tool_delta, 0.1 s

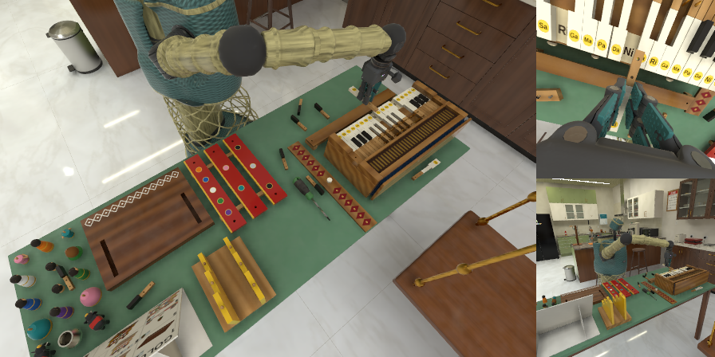R 367 721 763, -1 100 1, -81 0 -59, 12. Base. Camera 890, -1 87 49, 100 1 0

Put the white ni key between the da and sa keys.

R555496497500501500495 B500500500
